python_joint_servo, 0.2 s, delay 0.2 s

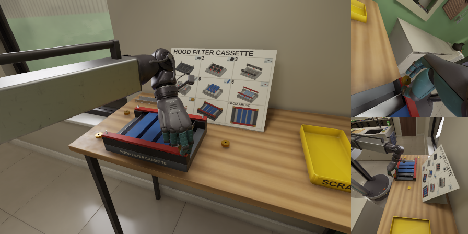R joints 32 87 268 -32 -106 119, 587 -462 90, 0 -1 -100, -90 -43 0, 33, tips 15 24 122, 24 72 123, 7 71 123, -9 31 78, -19 32 70. Torso joints 710. Base. Camera 171 -512 425, 85 13 -50, 12 -99 -6
arm.servo_j([0.564, 1.518, 0.268, -0.563, -1.849, 2.075])
arm.gripper.move(0.033)
arm.move_thumb(0.015, 0.024, 0.122)
arm.move_index(0.024, 0.072, 0.123)
arm.move_middle(0.007, 0.071, 0.123)
arm.move_ring(-0.009, 0.031, 0.078)
arm.move_little(-0.019, 0.032, 0.070)
torso.move(0.710)
base.move(0.000, 0.000, 0.000)

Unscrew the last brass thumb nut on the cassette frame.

arm.servo_j([0.563, 1.511, 0.269, -0.561, -1.843, 2.080])
arm.gripper.move(0.008)
arm.move_thumb(0.015, 0.030, 0.122)
arm.move_index(0.024, 0.065, 0.123)
arm.move_middle(0.007, 0.063, 0.123)
arm.move_ring(-0.009, 0.031, 0.076)
arm.move_little(-0.018, 0.032, 0.070)
